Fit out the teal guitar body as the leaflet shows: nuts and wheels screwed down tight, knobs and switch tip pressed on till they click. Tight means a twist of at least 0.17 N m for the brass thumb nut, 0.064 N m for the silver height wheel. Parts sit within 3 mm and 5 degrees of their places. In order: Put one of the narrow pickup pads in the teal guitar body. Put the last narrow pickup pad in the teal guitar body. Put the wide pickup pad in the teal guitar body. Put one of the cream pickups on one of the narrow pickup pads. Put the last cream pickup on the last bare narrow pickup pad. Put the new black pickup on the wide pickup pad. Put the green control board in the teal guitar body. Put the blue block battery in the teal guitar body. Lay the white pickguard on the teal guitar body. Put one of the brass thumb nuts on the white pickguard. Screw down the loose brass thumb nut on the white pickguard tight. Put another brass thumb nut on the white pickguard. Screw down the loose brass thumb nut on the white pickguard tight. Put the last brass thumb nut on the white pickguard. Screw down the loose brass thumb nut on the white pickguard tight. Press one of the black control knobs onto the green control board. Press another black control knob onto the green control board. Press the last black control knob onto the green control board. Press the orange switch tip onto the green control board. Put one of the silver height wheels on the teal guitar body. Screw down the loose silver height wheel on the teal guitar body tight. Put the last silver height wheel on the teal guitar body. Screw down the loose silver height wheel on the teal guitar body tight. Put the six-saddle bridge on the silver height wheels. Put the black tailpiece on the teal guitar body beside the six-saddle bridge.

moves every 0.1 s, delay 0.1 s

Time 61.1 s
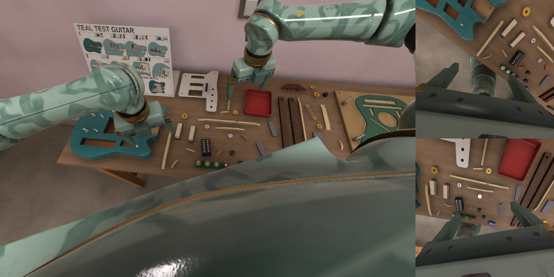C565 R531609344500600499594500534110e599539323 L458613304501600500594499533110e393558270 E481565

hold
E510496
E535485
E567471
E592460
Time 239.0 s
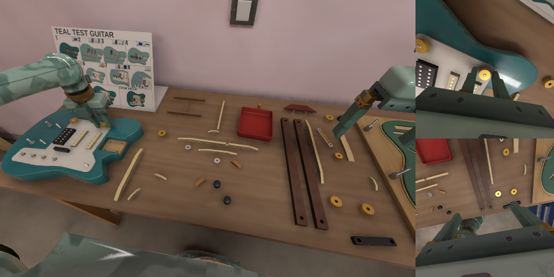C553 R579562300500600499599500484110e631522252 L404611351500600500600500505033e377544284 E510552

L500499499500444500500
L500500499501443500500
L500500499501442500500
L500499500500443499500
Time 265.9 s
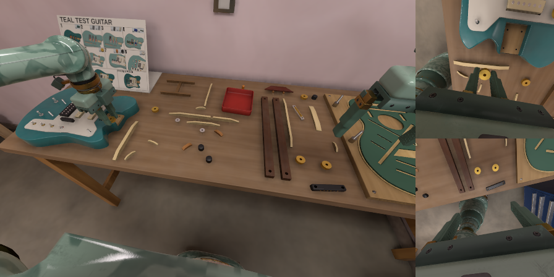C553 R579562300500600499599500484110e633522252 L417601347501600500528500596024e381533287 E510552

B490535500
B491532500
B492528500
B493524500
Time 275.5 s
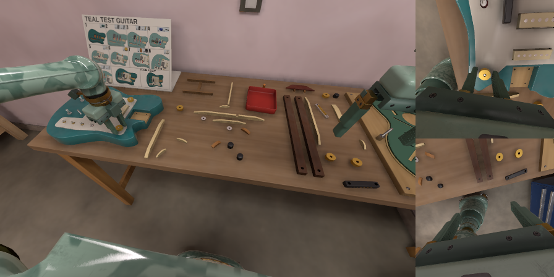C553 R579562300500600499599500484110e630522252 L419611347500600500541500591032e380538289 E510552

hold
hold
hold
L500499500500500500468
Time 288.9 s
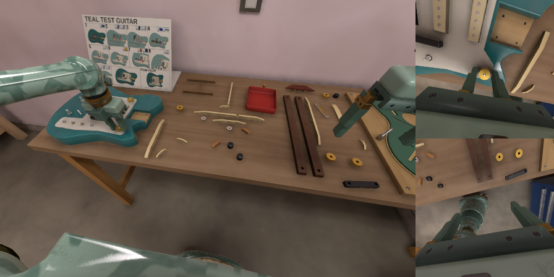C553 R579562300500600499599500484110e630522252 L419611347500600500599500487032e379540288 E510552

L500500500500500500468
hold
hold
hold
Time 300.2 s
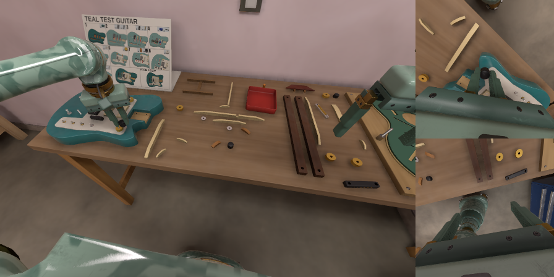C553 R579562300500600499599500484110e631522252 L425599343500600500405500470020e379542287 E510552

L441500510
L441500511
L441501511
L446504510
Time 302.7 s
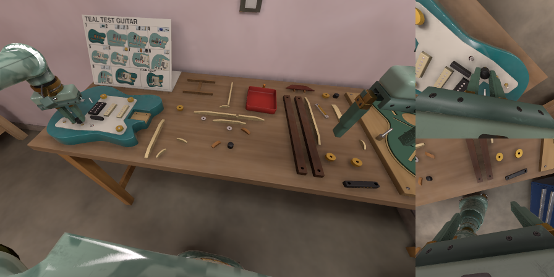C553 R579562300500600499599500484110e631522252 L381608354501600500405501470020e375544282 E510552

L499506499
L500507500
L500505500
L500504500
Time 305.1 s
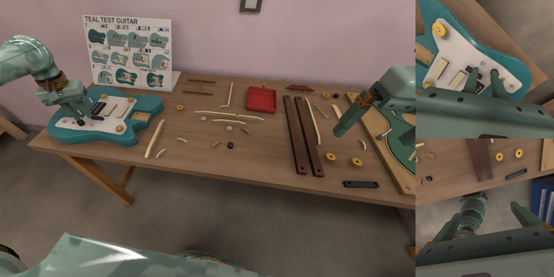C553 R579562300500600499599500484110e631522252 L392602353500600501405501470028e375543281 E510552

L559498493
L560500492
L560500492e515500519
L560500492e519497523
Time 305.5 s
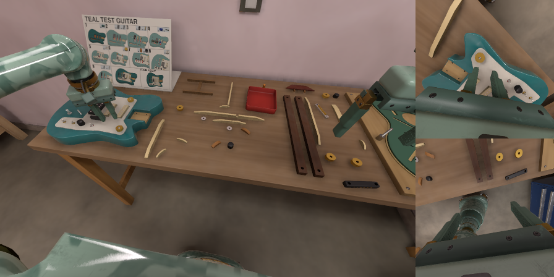C553 R579562300500600499599500484110e631522252 L414601350500600500405500470028e378543286 E510552

L559499493e522499524
L559500493
L559500493500500500500
L559500492
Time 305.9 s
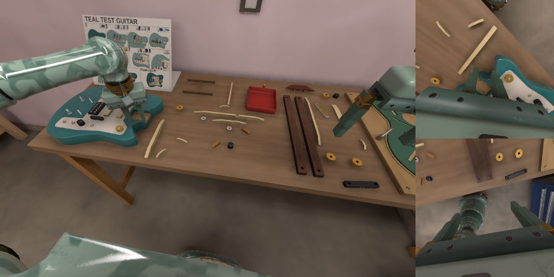C553 R579562300500600499599500484110e630522252 L443601347500600500405500469028e387543296 E510552

L559499492
L558499493
L558499493
L559500493
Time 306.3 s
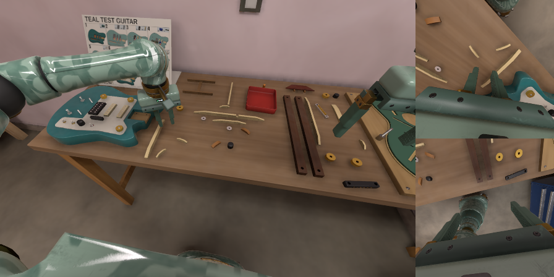C553 R579562300500600499599500484110e630522252 L468601344500600500405500469028e402543307 E510552

L559500493
L559499493
L559499493
L559500492
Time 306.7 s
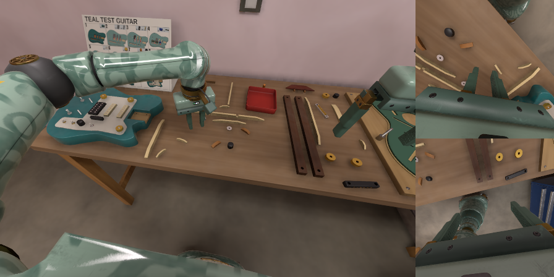C553 R579562300500600499599500484110e630522252 L493601342500600500405500469028e423543315 E510552

L557503493
L554509494
L543515495
L523520497
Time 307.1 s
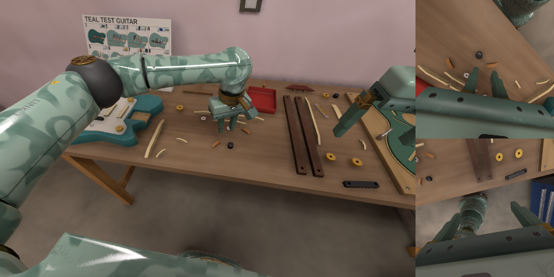C553 R579562300500600499599500484110e630522252 L518604339500600499405499469028e446544317 E510552

L508518499
hold
hold
hold
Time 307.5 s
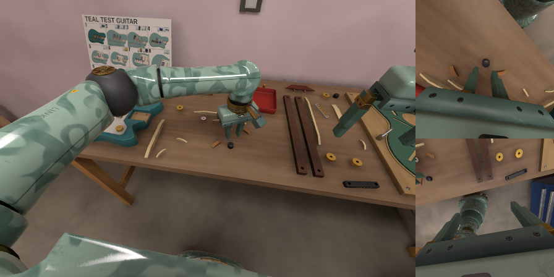C553 R579562300500600499599500484110e631522252 L522609338500600500405500469028e453548316 E510552

L499500500500500500500
L499504499500500500506
L499511498
L499519497
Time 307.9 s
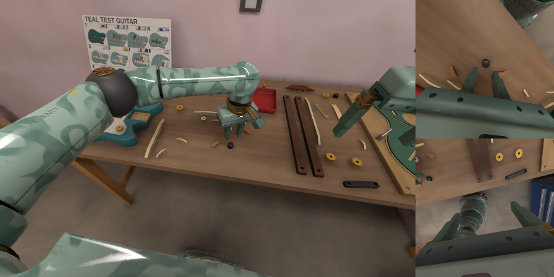C553 R579562300500600499599500484110e630522252 L521611338500600500405500469034e452549316 E510552

L499525497
L499525498
L500519499
L500511499
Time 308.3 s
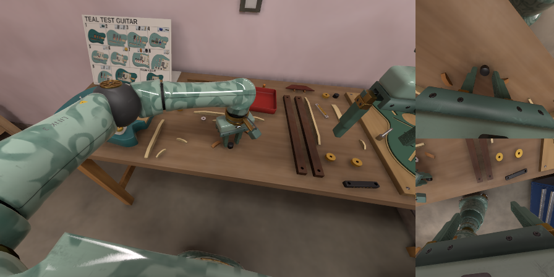C553 R579562300500600499599500484110e630522252 L521620337500600499405500469034e452555315 E510552

L500505499
hold
hold
hold
L499499500501500500466
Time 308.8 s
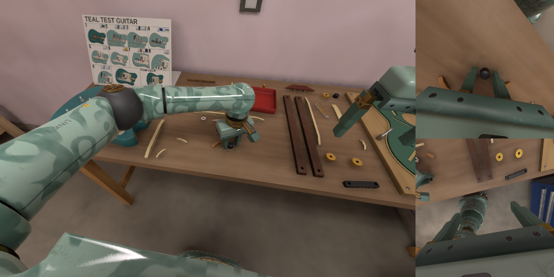C553 R579562300500600499599500484110e630522252 L521623337500600500405500469034e453557314 E510552

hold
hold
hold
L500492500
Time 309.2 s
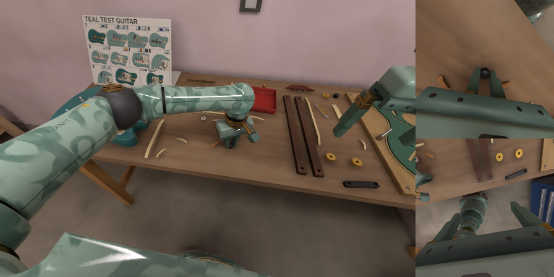C553 R579562300500600499599500484110e630522252 L521623337500600500405500469021e453556314 E510552

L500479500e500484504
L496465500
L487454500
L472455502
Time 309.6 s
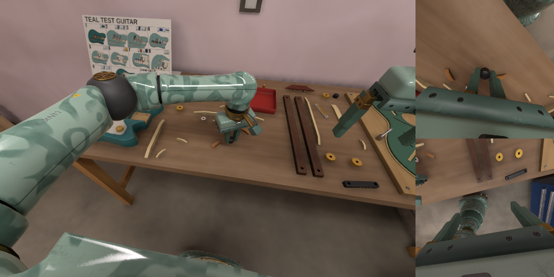C553 R579563300500600499599500484110e630522252 L520612337500600501405501469021e451551316 E510552

L456467504
L445481506
L440492506
L439498506498500501500
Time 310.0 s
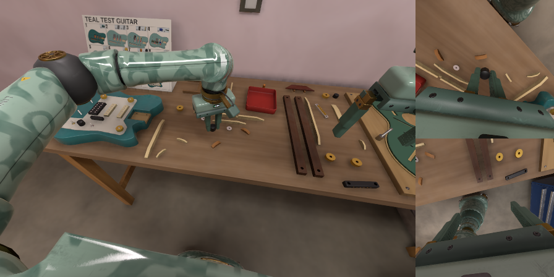C553 R579563300500600499599500484110e631522252 L501600339501600501405501470021e434542317 E510552

L439499506
L438500506
L437500506
L438500506
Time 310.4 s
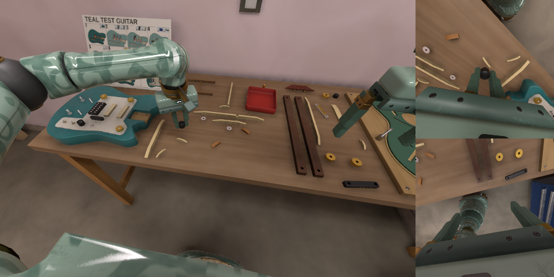C553 R579562300500600499599500484110e631522252 L475600342500600500405500470021e412542312 E510552

L438500506
L440500506
L440500506500500500500
L439500506
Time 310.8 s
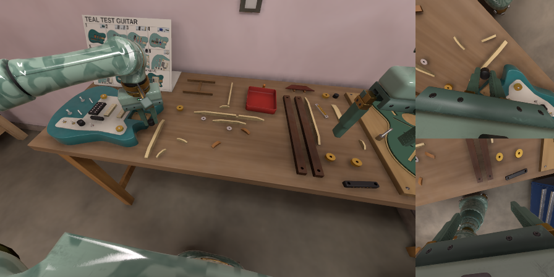C553 R579562300500600499599500484110e631522252 L449600345500600500405500470021e393543301 E510552

L439499507
L440499506
L440499507
L439500506
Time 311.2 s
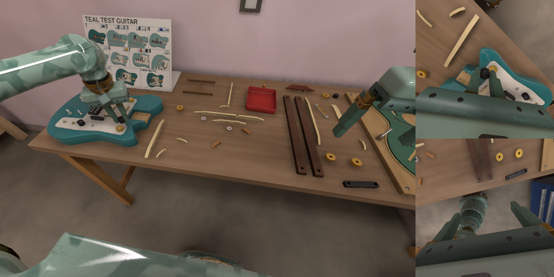C553 R579562300500600499599500484110e631522252 L426600347501600500405501470021e381543290 E510552

L440500506
L440499506
L441499507
L441500507
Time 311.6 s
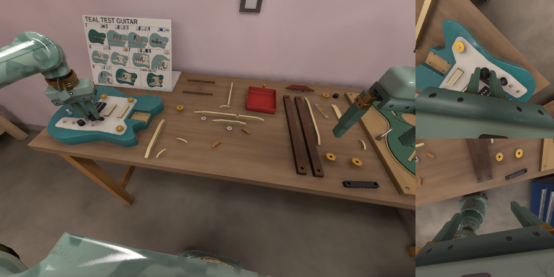C553 R579562300500600499599500484110e631522252 L397600350501600500405500470021e375542281 E510552

L442503506
L451507505
L469511504e501499501
L485511502e501500502
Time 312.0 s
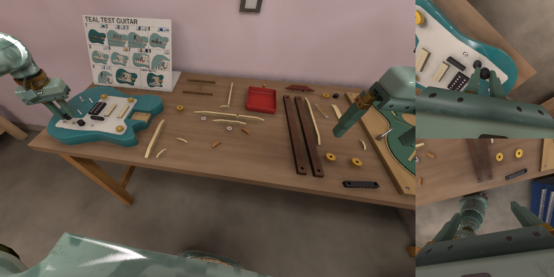C553 R579562300500600499599500484110e631522252 L374602352501600500405501470021e374543280 E510552

L495505501
hold
hold
hold
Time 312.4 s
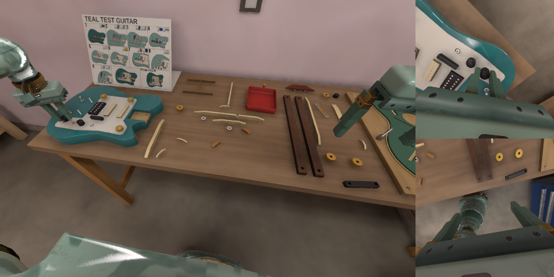C553 R579562300500600499599500484110e631522252 L372604353500600500405500470021e374542280 E510552

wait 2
L500500501
L500501503
L500502504
L499502504
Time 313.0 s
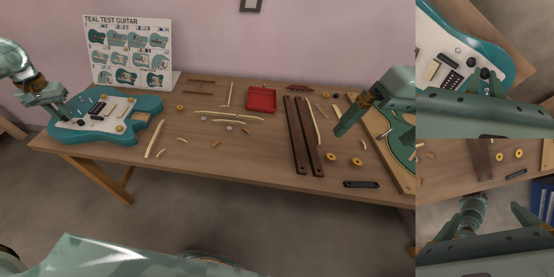C553 R579562300500600499599500484110e631522252 L372604353500600500405500470021e375543281 E510552

L499501504
L499501504
L500503502
L500505500
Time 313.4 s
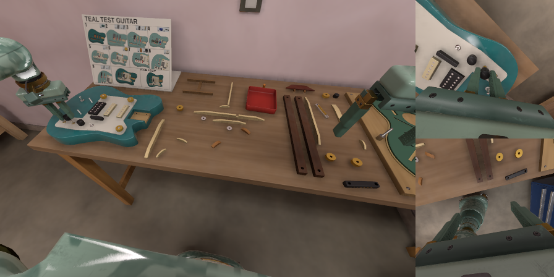C553 R579562300500600499599500484110e631522252 L371605355500600500405500470021e376543283 E510552

L500505500
L500504500
L500504500
L500505499
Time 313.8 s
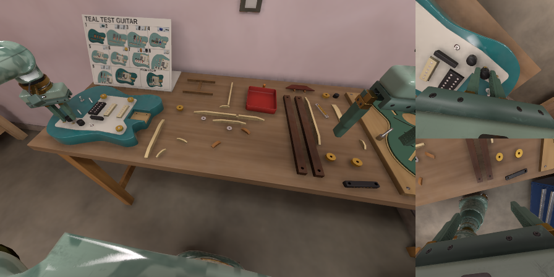C553 R579562300500600499599500484110e631522252 L372607355500600500405500470021e376544283 E510552

L500505499
L500507499
L500508500
L500505500
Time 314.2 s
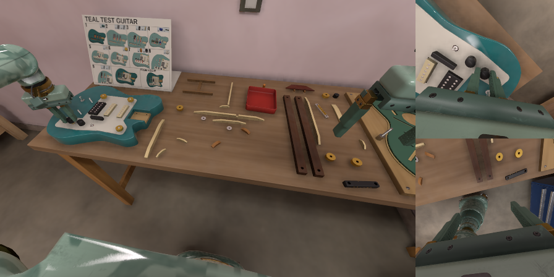C553 R579562300500600499599500484110e631522252 L372610355500600500405500470021e376545283 E510552

L500504500
L500506500
L500508500
L500510500
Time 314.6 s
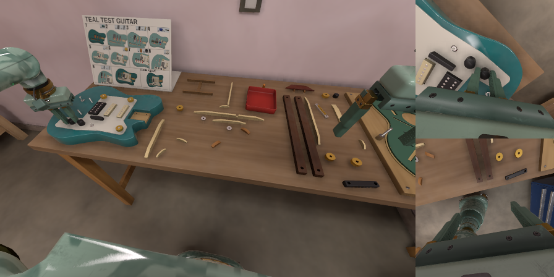C552 R579562300500600499599500484110e630522252 L371611356500600500405500470021e376545284 E510552

L500512500
L499501501500500500500
L500499500
hold
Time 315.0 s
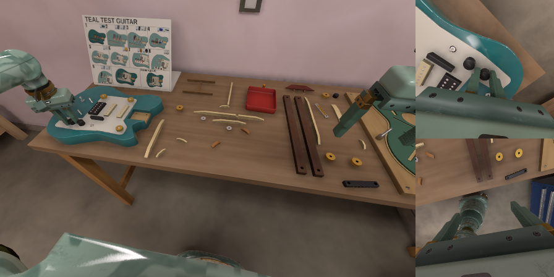C552 R579562300500600499599500484110e630522252 L371612356500600500405500470021e376546284 E510552

hold
hold
L500499500
L500499500500500499514
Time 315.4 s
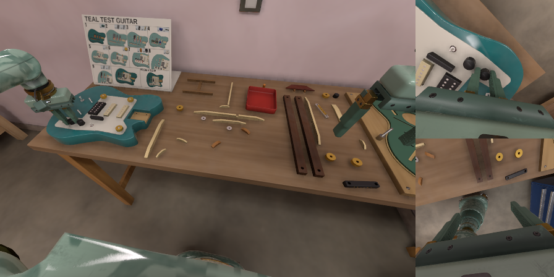C553 R579562300500600499599500484110e630522252 L371612355500600500405500470020e377546283 E510552

L501499500499500499508
L501499499
L502491499500499500500
L503479500
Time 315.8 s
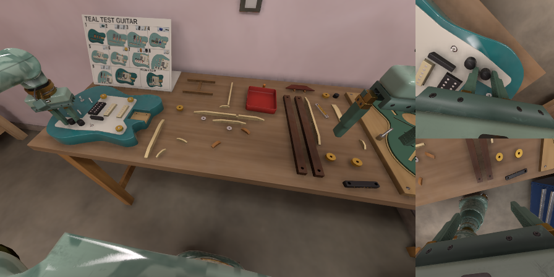C553 R579562300500600499599500484110e631522252 L372612355501600499405500470028e377546284 E510552

L518474501500491500500
L538477503500480500500
L551485505499472500500
L553493505499470500500
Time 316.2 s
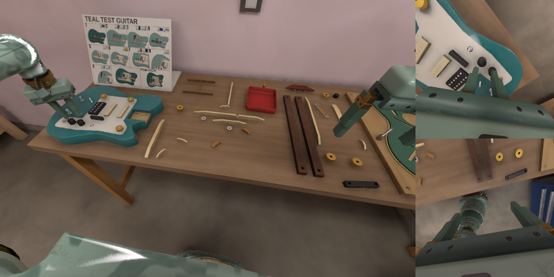C553 R579562300500600499599500484110e631522252 L380602356500600500410501456028e376543284 E510552

L553498505499469500500
L551499504500469500500
L550499504500468500500e514495517
L547499504500469500500
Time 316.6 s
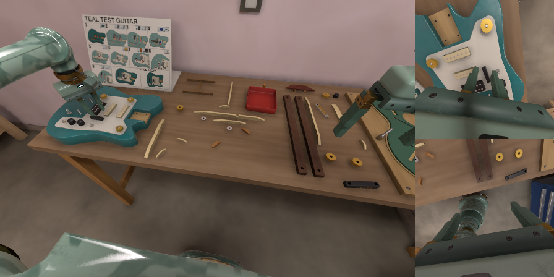C553 R579562300500600499599500484110e631522252 L402601358500600500439500421028e381542289 E510552

L547499504499469499500
L545500503499469499500
L545499504500468500500
L545499504500468500500
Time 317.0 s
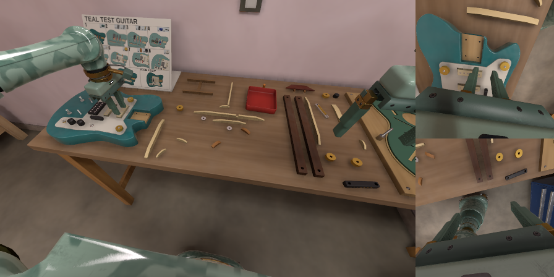C553 R579562300500600499599500484110e630522252 L422601361501600499481499402028e388540297 E510552

L545499504500469500500
L545499504500469500500
L545499504500469500500
L545498504500469500500
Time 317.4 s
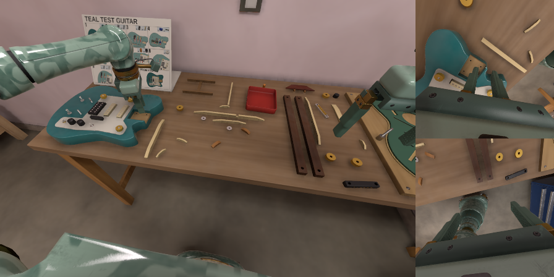C553 R579562300500600499599500484110e630522252 L442600363500600499527499404028e398539305 E510552

L547499503500468500500e533491516
L547499504500469500500e534490514
L549499504500469499500
L550499504500469500500
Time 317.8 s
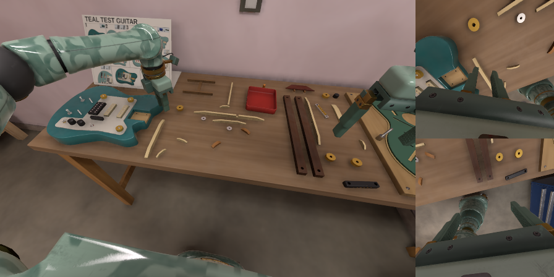C553 R579562300500600499599500484110e630522252 L462600365500600499568499426028e412535313 E510552

L552498505501470500500
L555498505501470500500
L547499504501475500500
L536499503500483500500
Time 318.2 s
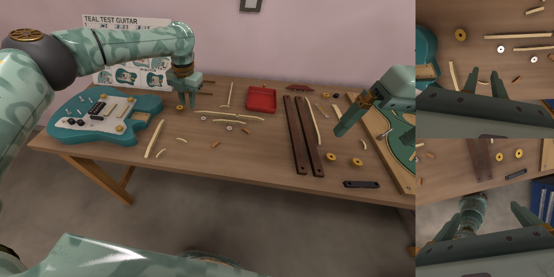C553 R579562300500600499599500484110e630522252 L481600366501600499591499458028e432534317 E510552

L520499502500492499500
L508499500
hold
L500499500501500500500
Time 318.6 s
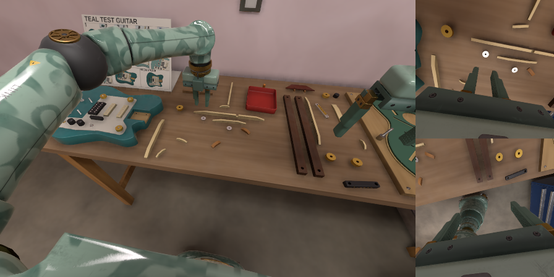C553 R579562300500600499599500484110e630522252 L494600368501600499598499479028e443534318 E510552

hold
hold
B501499500
B502496500
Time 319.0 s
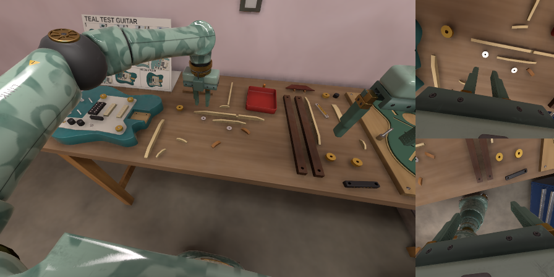C553 R579562300500600499599500484110e630522252 L495600368501600499598499479028e443534318 E510552

B504491500
B506487500
B508483500
B510478500
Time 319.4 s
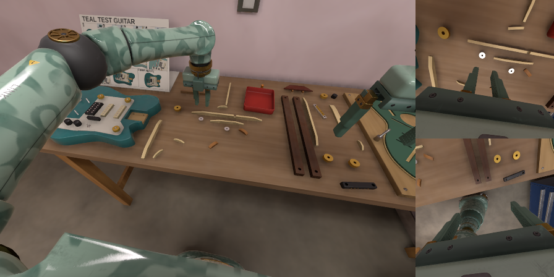C553 R579562300500600499599500484110e631522252 L495600368501600500598499479028e443534318 E510552

B512474500
B514471500
B516467500
B517463500
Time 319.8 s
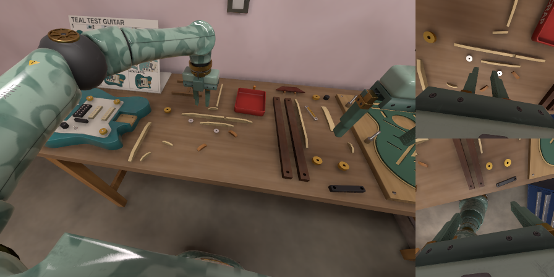C553 R579562300500600499599500484110e632522252 L495600368501600500598499479028e444534318 E510552

B518460500
B520457500
B522454501
L500500500 B523452501
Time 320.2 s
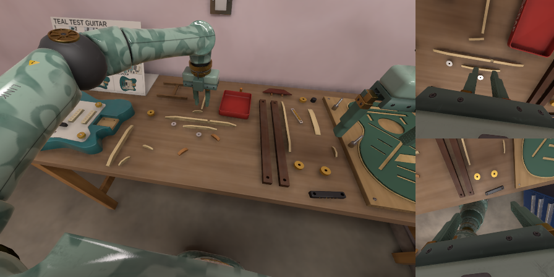C552 R579562300500600499599500484110e631522252 L495600368501600500598499479028e443534318 E510552

B523450500
B524448500
B525446500
B525445500
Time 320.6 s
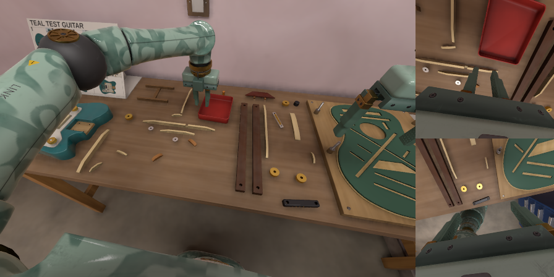C552 R579562300500600499599500484110e631522252 L495600368501600500598499479028e443534318 E510552

B526444500
B526444500
B526444500
B526445500
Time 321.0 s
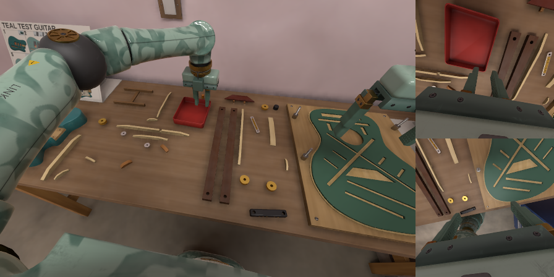C553 R579562300500600499599500484110e630522252 L494600368501600499598499479028e442534318 E510552

B526446500
B525447500
B524448500
B524450500
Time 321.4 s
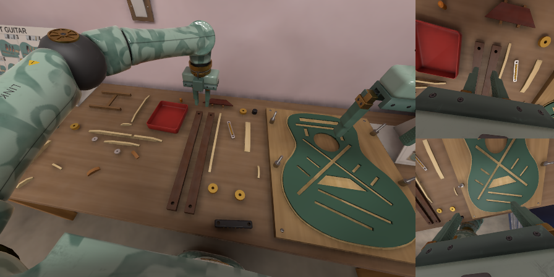C553 R579562300500600499599500484110e630522251 L494600368501600499598499479028e442534318 E510552

B523451500
B521454500
B520457500
B519460500
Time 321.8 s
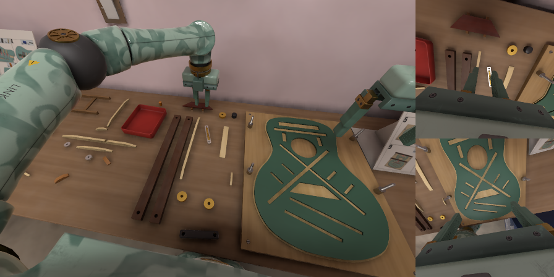C553 R579562300500600499599500484110e630522251 L494600368501600499598499479028e442534318 E510552

B518463500
B516467500
B514470500
B512474500
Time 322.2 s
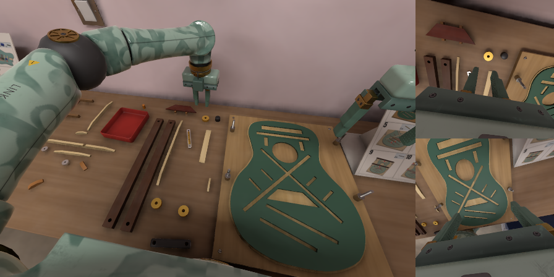C553 R579562300500600499599500484110e630522251 L494600368501600499598499479028e442534318 E510552

B510478500
B508482500
B506486500
B504491501
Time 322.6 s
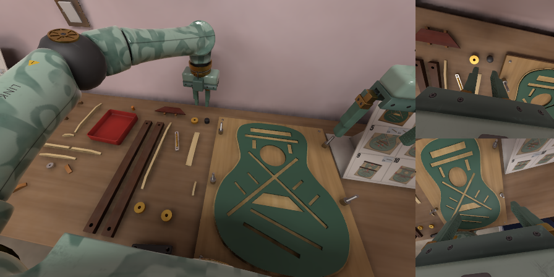C553 R579562300500600499599500484110e631522252 L494600368501600499598499479028e443534318 E510552

B502496500
hold
hold
hold
